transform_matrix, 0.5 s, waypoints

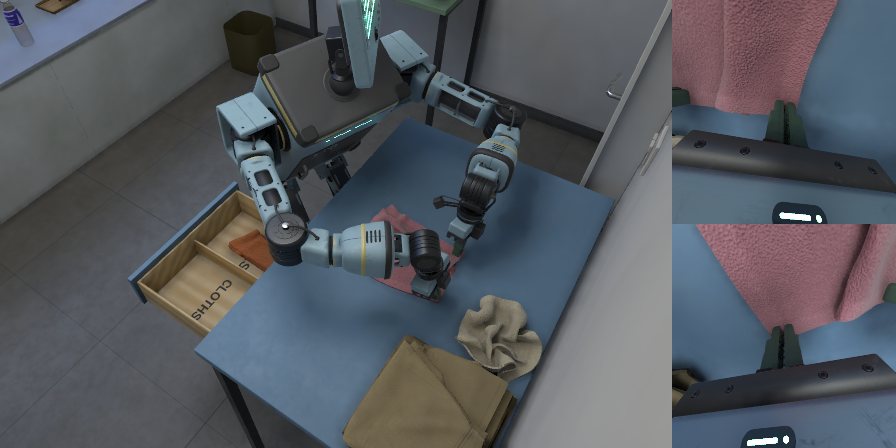R 621 -54 818, 8 23 -97, -38 91 18, 4. L 556 85 817, 7 -17 -98, -27 95 -18, 4. Base. Camera 1080 -635 1962, -53 34 -77, 56 83 -3
right matrix: -0.923 -0.377 0.078 0.621 -0.351 0.908 0.229 -0.054 -0.157 0.184 -0.970 0.818; gripper: 0.004
left matrix: -0.962 -0.266 0.067 0.556 -0.273 0.947 -0.167 0.085 -0.019 -0.179 -0.984 0.817; gripper: 0.004
base: 0.000 0.000 0.000

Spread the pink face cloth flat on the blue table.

right matrix: -0.923 -0.376 0.085 0.626 -0.352 0.911 0.216 -0.064 -0.158 0.170 -0.973 0.816; gripper: 0.007
left matrix: -0.961 -0.265 0.072 0.554 -0.274 0.948 -0.163 0.100 -0.026 -0.176 -0.984 0.815; gripper: 0.007
